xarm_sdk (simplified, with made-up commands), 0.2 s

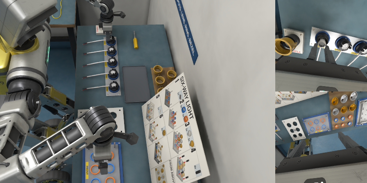R 301 -390 311, 0 0 -100, 0 -100 0, 110. L 345 380 51, 0 0 -100, -1 -100 0, 25. Base. Camera 318 -680 1081, 12 55 -83, 99 -11 7
right.set_servo_cartesian([300.9, -389.7, 310.6, -180.0, 0.0, 0.0])
right.set_gripper_position(850)
left.set_servo_cartesian([345.3, 379.7, 51.4, -179.9, -0.1, -0.5])
left.set_gripper_position(191)
base.move(0.0, 0.0, 0.0)

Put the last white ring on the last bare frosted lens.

right.set_servo_cartesian([300.7, -389.6, 310.6, -180.0, 0.0, 0.0])
left.set_servo_cartesian([346.2, 379.6, 46.4, -179.9, -0.2, -0.4])
left.set_gripper_position(169)
